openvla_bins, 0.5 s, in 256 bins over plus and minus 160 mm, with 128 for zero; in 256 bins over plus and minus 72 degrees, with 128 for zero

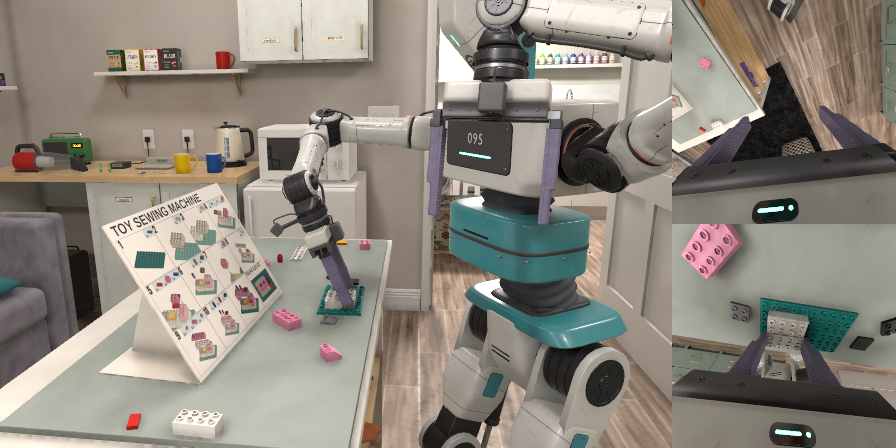R 26 154 1208, 40 90 18, 10 -24 96, 63. L 197 -17 714, -7 100 6, 90 9 -42, 128. Base. Camera 1303, -2 -97 -24

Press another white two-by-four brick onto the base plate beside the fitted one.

128 136 130 128 128 128 105 128 128 128 128 128 128 255 128 128 128
